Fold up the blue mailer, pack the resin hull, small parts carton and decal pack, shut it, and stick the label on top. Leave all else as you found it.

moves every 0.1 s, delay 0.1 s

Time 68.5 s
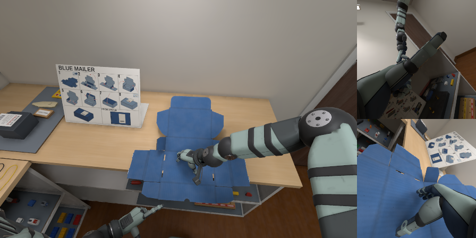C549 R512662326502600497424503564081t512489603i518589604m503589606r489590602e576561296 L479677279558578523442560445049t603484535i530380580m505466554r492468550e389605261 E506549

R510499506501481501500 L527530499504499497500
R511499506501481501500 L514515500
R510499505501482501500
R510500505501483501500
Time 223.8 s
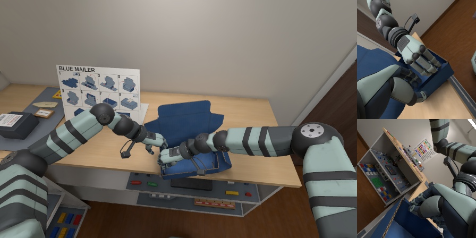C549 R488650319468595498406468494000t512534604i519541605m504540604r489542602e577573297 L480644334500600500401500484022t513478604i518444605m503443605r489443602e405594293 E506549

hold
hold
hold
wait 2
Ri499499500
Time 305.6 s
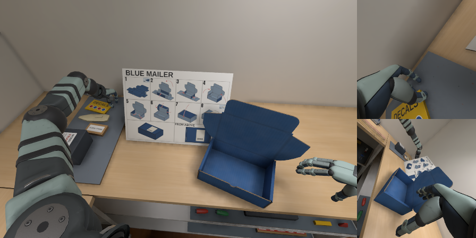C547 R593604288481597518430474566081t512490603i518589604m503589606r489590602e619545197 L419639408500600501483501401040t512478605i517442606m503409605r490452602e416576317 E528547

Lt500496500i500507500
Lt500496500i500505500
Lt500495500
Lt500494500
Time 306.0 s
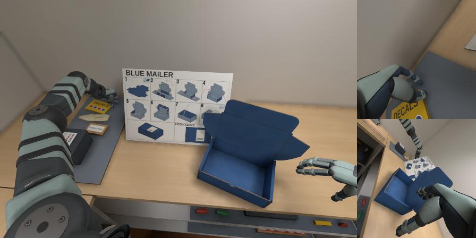C547 R593604288481597518430474566081t512490603i518589604m503589606r489590602e619545197 L419639408500600500483500401034t513476605i517450606m503409605r490452602e416576317 E528547

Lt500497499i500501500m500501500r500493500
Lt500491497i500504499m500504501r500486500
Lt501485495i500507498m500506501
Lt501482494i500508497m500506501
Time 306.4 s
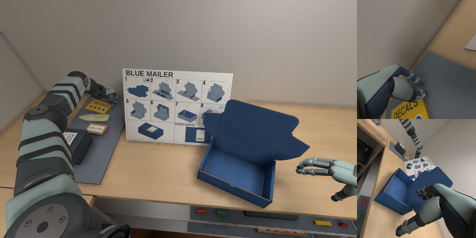C547 R593604289481597518430474566081t512490603i518589604m503589606r489590602e619545197 L419639408500600500483500401031t513475605i517453605m503410605r490446602e416576317 E528547

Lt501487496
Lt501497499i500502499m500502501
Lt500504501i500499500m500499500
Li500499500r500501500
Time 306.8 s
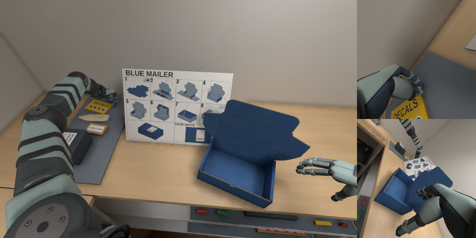C547 R593604288481597518430474566081t512490603i518589604m503589606r489590602e619545197 L419639408500600501483501401016t513463602i518456604m503414605r490438602e416576317 E528547

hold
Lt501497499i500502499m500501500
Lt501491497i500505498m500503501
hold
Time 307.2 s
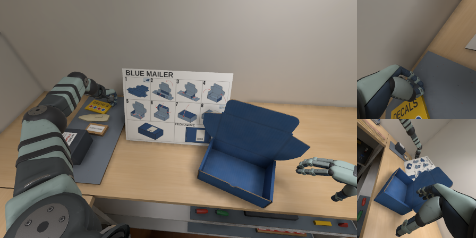C547 R593604288481597518430474566081t512490603i518589604m503589606r489590602e619545197 L419639408500600501483501401018t513466603i518456604m503414605r490439602e415576317 E528547

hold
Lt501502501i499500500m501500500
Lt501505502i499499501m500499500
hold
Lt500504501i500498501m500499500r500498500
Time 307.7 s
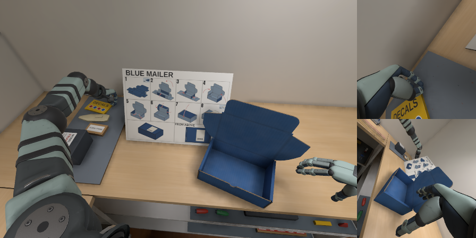C547 R593604288481597518430474566081t512490603i518589604m503589606r489590602e619545197 L419639408500600501483501401018t513465603i517455604m503414605r490439602e415576317 E528547

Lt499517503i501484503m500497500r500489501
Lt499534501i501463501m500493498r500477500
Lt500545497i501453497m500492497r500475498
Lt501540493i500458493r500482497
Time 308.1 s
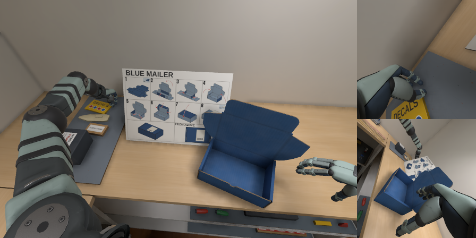C547 R593604288481597518430474566081t512490603i518589604m503589606r489590602e619545197 L419639408500600501483501401037t512478606i518446607m503411605r490428604e416576317 E528547

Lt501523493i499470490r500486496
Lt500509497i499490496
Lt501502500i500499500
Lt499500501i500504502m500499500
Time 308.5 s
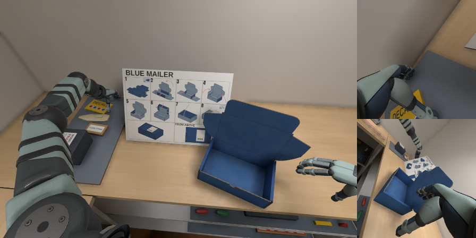C547 R593604288481597518430474566081t512490603i518589604m503589606r489590602e619545197 L419640408500600500483500401081t513517600i517401599m503406602r489406600e416576316 E528547

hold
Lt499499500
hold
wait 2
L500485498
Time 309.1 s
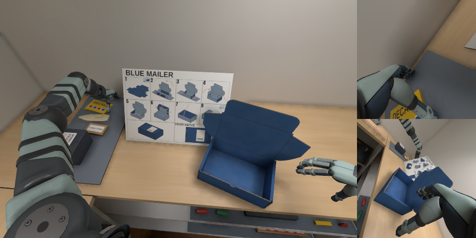C547 R593604288481597518430474566081t512490603i518589604m503589606r489590602e619545197 L419640407500600500483500401081t513516600i517405601m503405602r489405599e416576317 E528547

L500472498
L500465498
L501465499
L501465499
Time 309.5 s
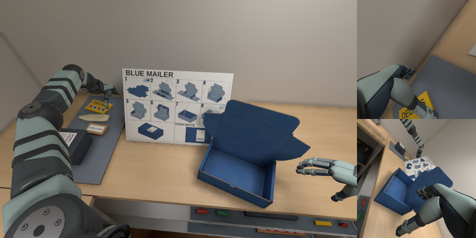C547 R593604288481597518430474566081t512490603i518589604m503589606r489590602e619545197 L419631407500600500483500401081t513516600i517405601m503405602r489405599e415572316 E528547

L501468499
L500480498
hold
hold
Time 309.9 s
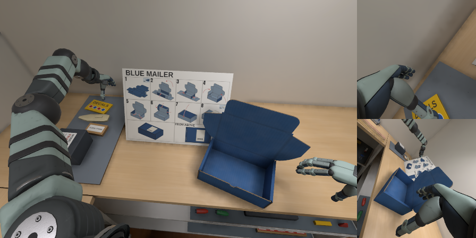C547 R593604288481597518430474566081t512490603i518589604m503589606r489590602e619545197 L419618407500600500483500401081t513516600i517405601m503405602r489405599e416566317 E528547

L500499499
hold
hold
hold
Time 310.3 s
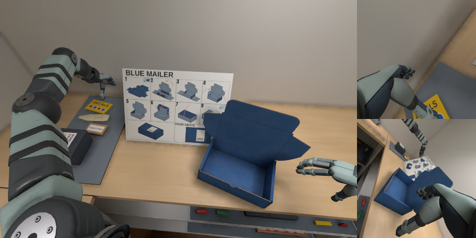C547 R593604288481597518430474566081t512490603i518589604m503589606r489590602e619545197 L419618407500600500483500401081t513516600i517405601m503405602r489405599e417566317 E528547

hold
L487504496500503500500t500497502i500503502m500503502r500502502
L473510494499507500500t500496501i500503501m500502500r500503502
L469512493500509500500t500498501i500503501m500503501r500502501
L473507495501508500500
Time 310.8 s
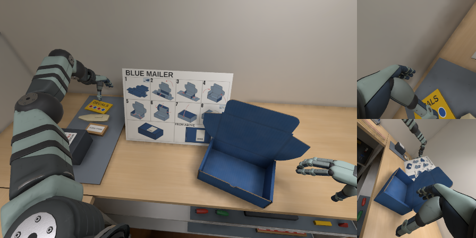C547 R593604288481597518430474566081t512490603i518589604m503589606r489590602e619545197 L413621407500600499478499402081t513514602i517407602m503407603r489406600e419566319 E528547

L475505495501507500500
L477504494500507500500
L484505493499505500500
hold
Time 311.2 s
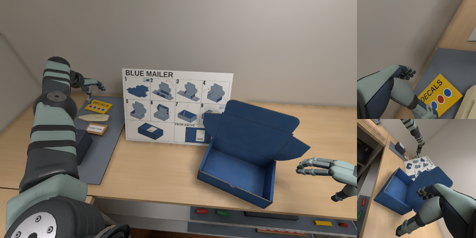C547 R593604288481597518430474566081t512490603i518589604m503589606r489590602e619545196 L402624405500600500468500405081t512513602i517408602m503408604r489407600e423569321 E528547

hold
hold
hold
hold
